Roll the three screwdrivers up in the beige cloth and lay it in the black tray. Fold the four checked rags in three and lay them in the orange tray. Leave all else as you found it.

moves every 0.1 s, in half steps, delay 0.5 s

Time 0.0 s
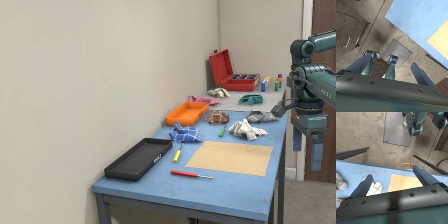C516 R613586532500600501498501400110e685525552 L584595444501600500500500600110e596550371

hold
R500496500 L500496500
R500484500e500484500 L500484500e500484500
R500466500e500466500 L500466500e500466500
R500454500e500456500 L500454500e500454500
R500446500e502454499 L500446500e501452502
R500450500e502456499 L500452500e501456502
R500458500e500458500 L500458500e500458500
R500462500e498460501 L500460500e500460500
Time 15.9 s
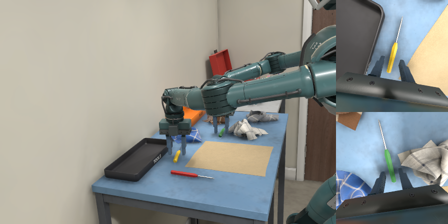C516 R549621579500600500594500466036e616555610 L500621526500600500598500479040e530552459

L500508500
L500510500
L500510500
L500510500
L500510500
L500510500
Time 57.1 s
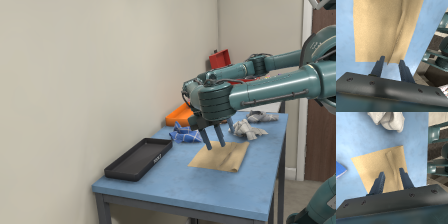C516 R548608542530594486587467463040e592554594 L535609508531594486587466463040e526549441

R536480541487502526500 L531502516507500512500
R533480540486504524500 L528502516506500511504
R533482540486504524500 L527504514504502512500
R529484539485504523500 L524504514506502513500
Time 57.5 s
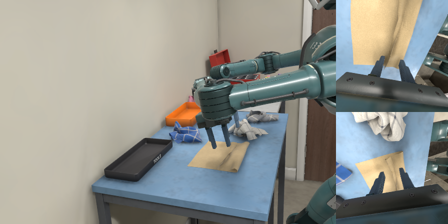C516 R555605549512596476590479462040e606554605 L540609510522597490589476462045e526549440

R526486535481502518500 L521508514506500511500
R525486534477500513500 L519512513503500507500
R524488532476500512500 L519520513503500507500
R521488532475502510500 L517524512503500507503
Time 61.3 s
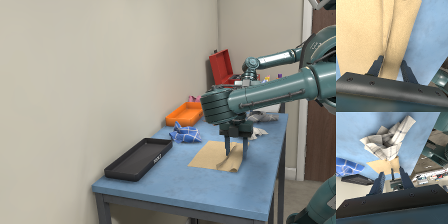C516 R572595571474575439592500460040e660546618 L554623519500600500592500460049e528555449

L500502500500500500495
hold
L500500500500500500495
hold
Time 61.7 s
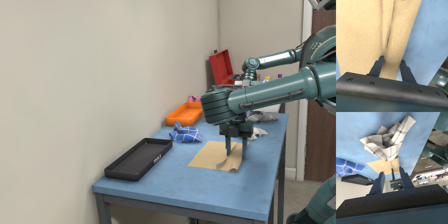C516 R572595571474575439592500460040e660546618 L554623519500600500592500460045e528555449

L500500500500500500495
hold
L500500500500500500495
hold
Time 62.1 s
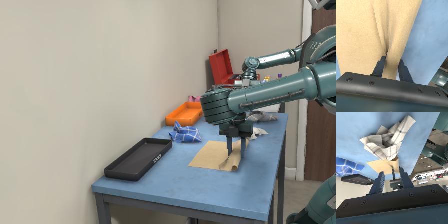C516 R572595571474575439592500460040e660546618 L554623519500600500592500460035e528555449

L500502500500500500495
hold
L500502500500500500495
hold
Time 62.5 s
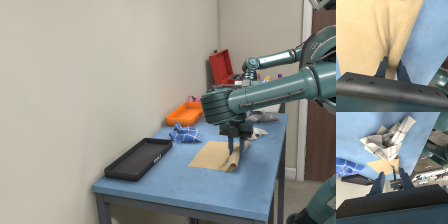C516 R572595571474575439592500460040e660546618 L554623519500600500592500460025e528555449

hold
hold
L498502501500500500495
L498502501499500496500
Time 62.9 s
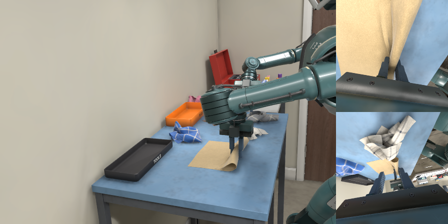C516 R572595571474575439592500460040e660546618 L554623519500600500592500460018e528555449

L498500501494500487500
L497498500492500481500
L497496500491500479500
L497496500491500479500
L497496503491500479500
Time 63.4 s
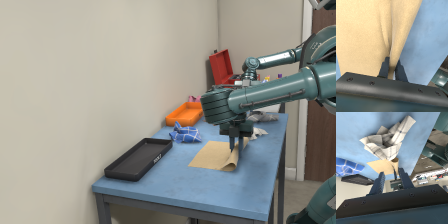C516 R572595571474575439592500460040e660546618 L554623519500600500592500460016e528555449

L497496503491500479504
L497494503491500479500
L496494501491500479500
L496498501491500479500
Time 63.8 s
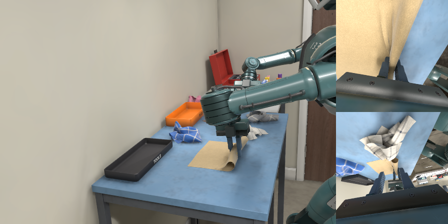C516 R572595571474575439592500460040e660546618 L553622519512599495591487460016e529556449

L497498503491500479500
L497498503491500479500
L494498502492500481500
L494498502491500479500
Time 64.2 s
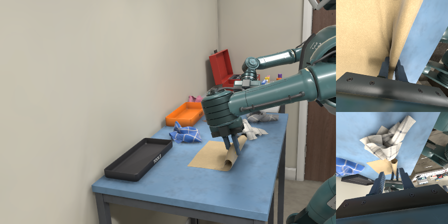C516 R572595571474575439592500460040e660546618 L553622519527595488588470462016e530557452

L496496501491500479500
L498496501491500479500
L498498501492500481500
L498498501491500479500
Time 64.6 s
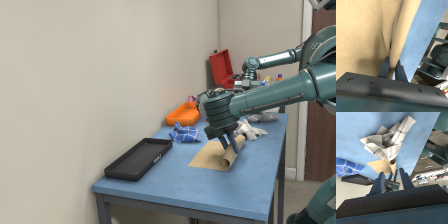C516 R572595571474575439592500460040e660546618 L552621520542589482582454465016e531559455

L500498500492500484500
L500498500497500493500
hold
hold
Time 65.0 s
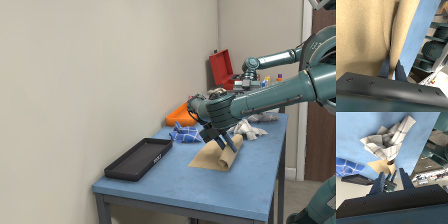C516 R572595571474575439592500460040e660546618 L551620520555580476573440468016e534562460

hold
hold
L502498499500500500510
L503494497500500500514
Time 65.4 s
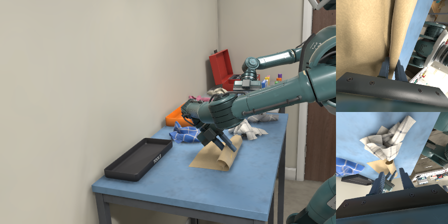C516 R572595571474575439592500460040e660546618 L551620520564572472566430472016e536563465

L500494500
L493494503500500500509e498488504
L489496506
L488496504500500500505
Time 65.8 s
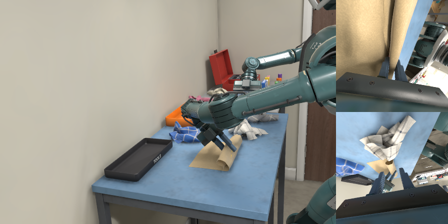C516 R572595571474575439592500460040e660546618 L551620520564572472566431472016e536563465

L488496504
L488494504500500500506
L489496506
L489496506500500500506
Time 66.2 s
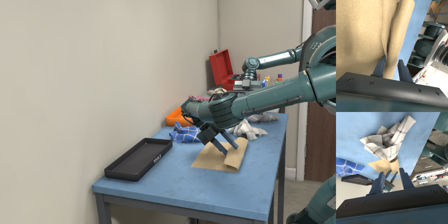C516 R572595571474575439592500460040e660546618 L550619520564572472566431471036e535562465

L488496504
L488496504500500500505
L488496504
L489496506
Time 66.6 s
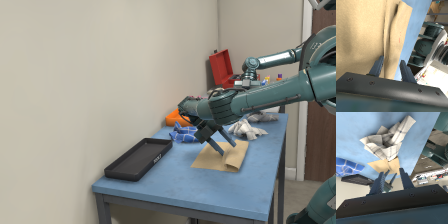C516 R572595571474575439592500460040e660546618 L548618521564572472566430472047e536561467

L493496503
hold
hold
hold
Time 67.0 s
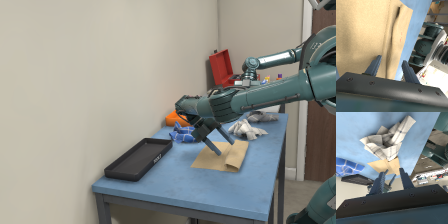C516 R572595571474575439592500460040e660546618 L545617522564572472566430472058e537560469

L502496499504500512500
L504488499509500524500
L507482497513500528500
L509480495511500527503
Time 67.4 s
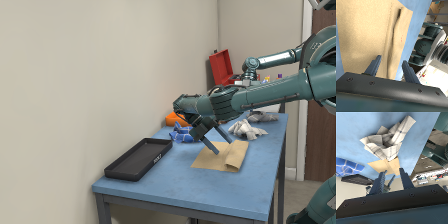C516 R572595571474575439592500460040e660546618 L544616523564572472566430471058e537559471

L509484495513498526500
L510488497513498526500e483476463
L513498494511500527500
L515504493511500527500
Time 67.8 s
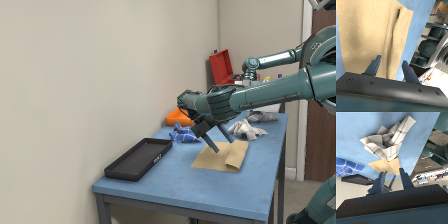C516 R572595571474575439592500460040e660546618 L545615523555580476573440468058e535558466

L518508493511500527500
L519510492511500527500
L519510492511500527500
L518510493511500527500
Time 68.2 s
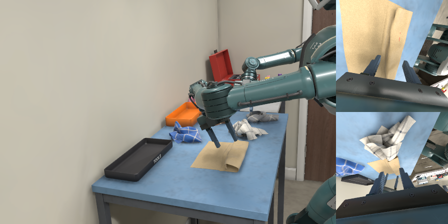C516 R572595571474575439592500460040e660546618 L547611522538591484584458464061e530553457

L513508494511500527500
L509506495510500525500
hold
L501500502501500504500
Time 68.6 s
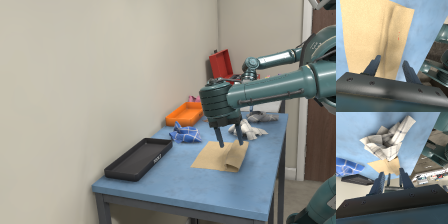C516 R572595571474575439592500460040e660546618 L551613520519598492590479461061e528551451

hold
hold
L502510499500500500510
L502520499500502500515
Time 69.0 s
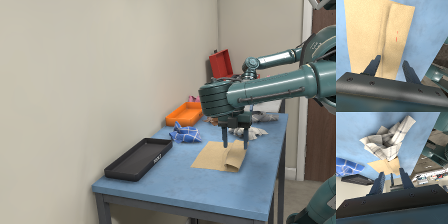C516 R572595571474575439592500460040e660546618 L553615519500600500592500461061e527550449

L500524500
L500522500e502504506
L500520500
L500518500
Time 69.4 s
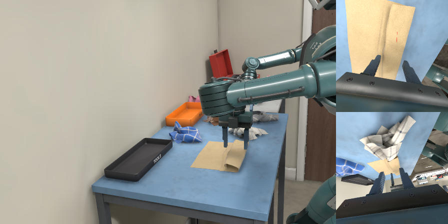C516 R572595571474575439592500460040e660546618 L553615519500600500592500461061e527550449

L500516500
L500510500
L500506500
L500502500
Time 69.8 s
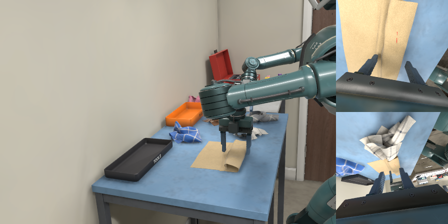C516 R572595571474575439592500460040e660546618 L554620519500600500592500460076e528551449

hold
hold
L501498502500500500496
hold
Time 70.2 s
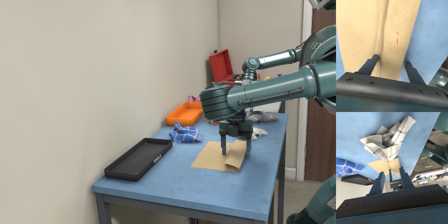C516 R572595571474575439592500460040e660546618 L554623519500600500592500460076e528553450

L503498500
L504500499499500498496
hold
L502500499500500500496
L503500497
L503500497500500500496
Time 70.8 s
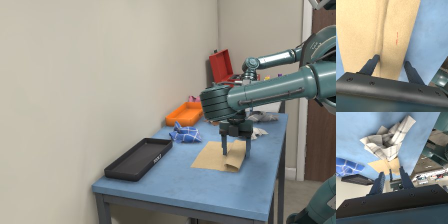C516 R572595571474575439592500460040e660546618 L554623519500600500592500460072e528553450

L503500497
L504500499500500500496
L504500499
L504500499500500500496
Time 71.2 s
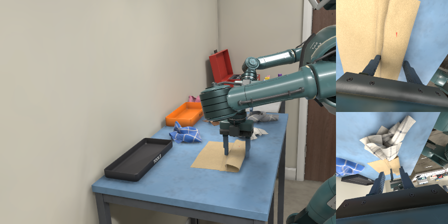C516 R572595571474575439592500460040e660546618 L554623519500600500592500460064e528553450

L502500499
L500500500500500500496
hold
L500500500500500500496
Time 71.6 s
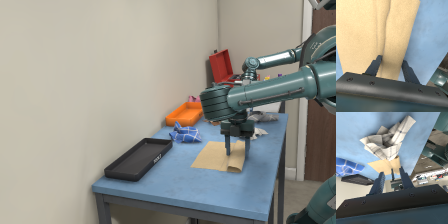C516 R572595571474575439592500460040e660546618 L555623519500600500592500460056e528553450

hold
L500500500500500500496
hold
L500500500500498500496
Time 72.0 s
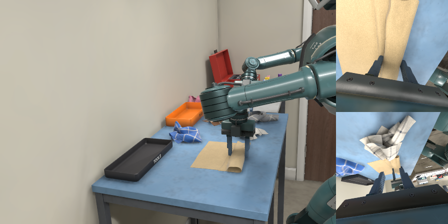C516 R572595571474575439592500460040e660546618 L556622518500600500592500460048e528553450

hold
L500500500500500500496
hold
L500500500500500500496
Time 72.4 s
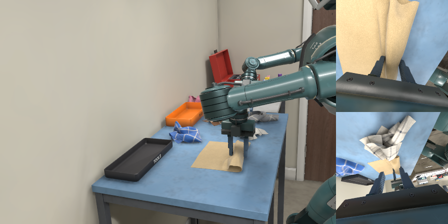C516 R572595571474575439592500460040e660546618 L556622518500600500592500460040e528553450

hold
L500500500500500500497
hold
hold
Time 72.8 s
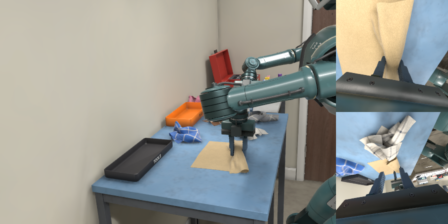C516 R572595571474575439592500460040e660546618 L556622518500600500592500461032e528553450

L500500500500500500496
hold
hold
L499502498498500501506
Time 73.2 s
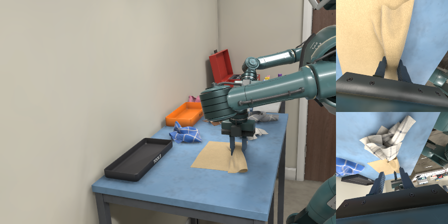C516 R572595571474575439592500460040e660546618 L556622518500600500592500460028e528553450

hold
L500502500500500500506
hold
hold
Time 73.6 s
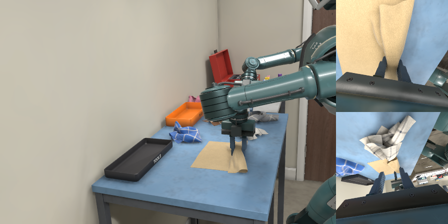C516 R572595571474575439592500460040e660546618 L556622518500600500592500460027e528553450

L500504500500500500510
L500506500500500497508
hold
L500500500500500500504
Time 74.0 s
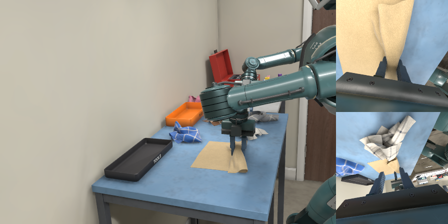C516 R572595571474575439592500460040e660546618 L556622518500600500592500460026e528553450

hold
L500500500500500500504
hold
L500500500500500500504
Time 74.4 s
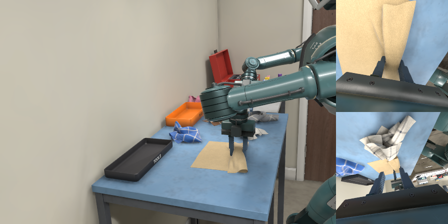C516 R572595571474575439592500460040e660546618 L556623518500600500592500460034e528553450

hold
L500500500500500500504
hold
hold
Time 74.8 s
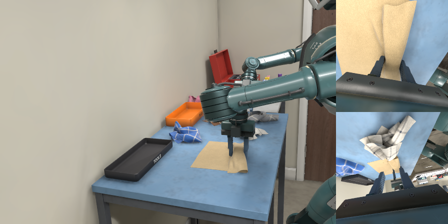C516 R572595571474575439592500460040e660546618 L556623518500600500592500460041e528553450

hold
R496504488507500497507 L500482497506502498508
R490510475516500495515 L500462497513502494516
R485512463519500492500 L501452494518500493500
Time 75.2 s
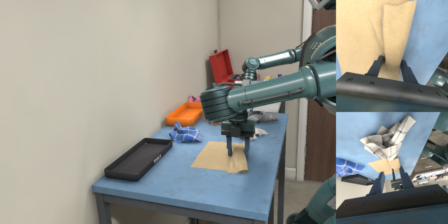C516 R572595571474575439592500460040e660546618 L556623518501600500592499460050e528553450

R484514461519500492508e447512502 L499454493518500493506
R483516457519498492500e439510501 L500466490513500494500
R481516451519500492506e429518496 L497480487510500497503
R477520436521500491500e412524489 L494492479506500498500
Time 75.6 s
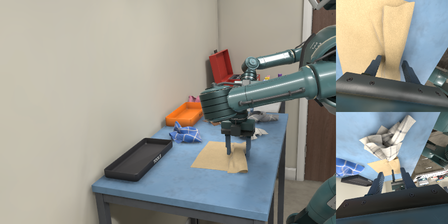C516 R572595570475576440592499460046e659546618 L556622518501600501592499460058e528553448

R471524426522500490506 L493498472502500499504
R469528417524500491500 L491502466
R467530418524500491507 L489502465500500500504
R473530429522500490500 L490500469
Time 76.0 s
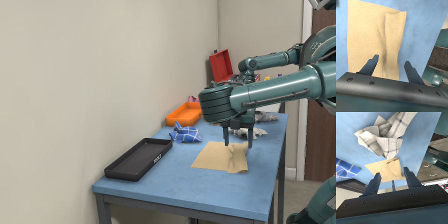C516 R568599560480586454592500461067e648549618 L555612516506599514592500460075e526550439

R479532442521500491500 L493500475
R488530466518500493500 L496502485
R494530487512500496500 L499508493
R499530498 L499518498
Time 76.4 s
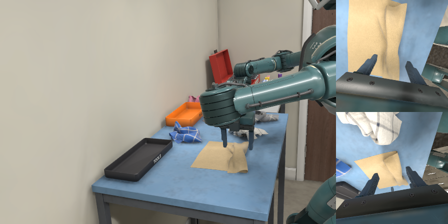C516 R561604544486594469592500460079e627555614 L554611510507598516592500460082e526550431

R502532499500500500503 L500526500
R500532500 L500532500
R500530500 L500536500
R500524500 L500532500e502510506
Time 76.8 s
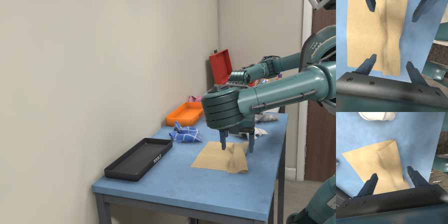C516 R557611534492598483592500460082e607559604 L552612506507598516592500460083e527549425

R500518500 L500524500
R500510500 L500514500
hold
hold
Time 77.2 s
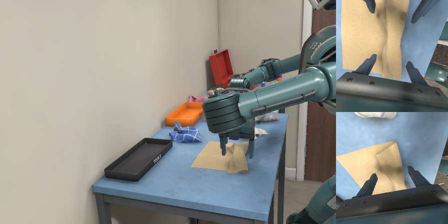C516 R557618534493598484592500460085e606562603 L552618506507598516592500460083e528552425

hold
R503502500502500499497 L498500501500500500497
R504504499
R504502499500498500497 L498500501
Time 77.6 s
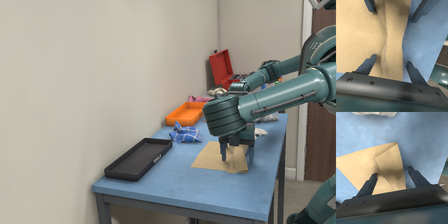C516 R557621534493598484592500460085e607563602 L552622506507598516592500460083e528554426

R504500499 L498500501500500500497
R504500499500500500497
R506500498 L497500500500500500497
R506500498500500500497
R504500499 L498500501500500500497
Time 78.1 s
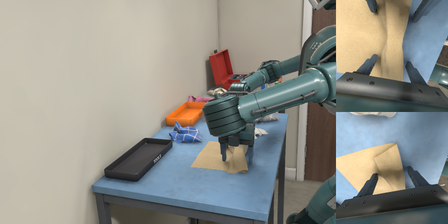C516 R557621534493599484592500460082e607564602 L552622506507598516592500460080e528554426

R504500499500500500497 L498500501
R504500499 L498500501500500500497
R506500498500500500497
L498500501500500500497
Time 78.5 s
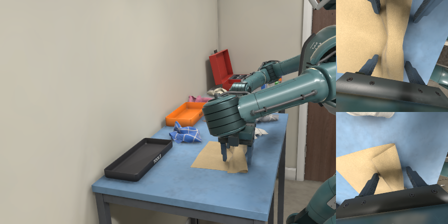C516 R558621534493598484592500461076e607564602 L552622506507598516592500460074e528554426

R503500497500500500497
R503500497 L498500501500500500497
R503500497500500500497
L500500500500500500497
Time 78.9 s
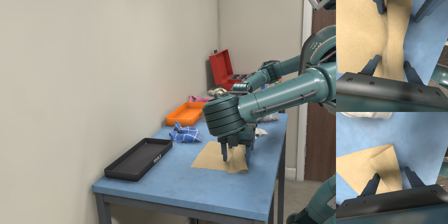C516 R559621533493598484592500461070e608564602 L551622506507598516592500460068e528554426

R500500500500500500497
L500500500500500500497
R500500500500500500497
L499500498500500500497
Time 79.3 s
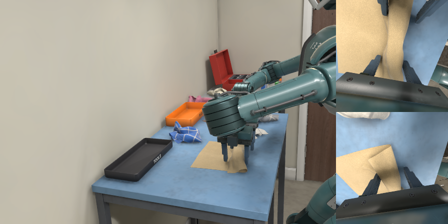C516 R560621533493598484592500461064e608564602 L551622506507598516592500460062e528554426

R500500500500500500497
L500500500500500500497
R500500500500500500497
L500500500500500500497
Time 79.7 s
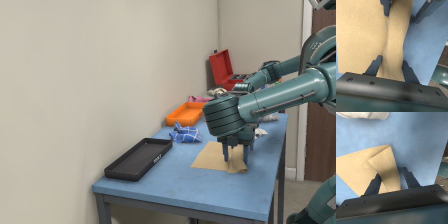C516 R560621533493598484592500461058e608564602 L551622506507598516592500460056e528554426

R500500500500500500497
L500500500500500500497
R500500500500500500497
L500500500500500500497
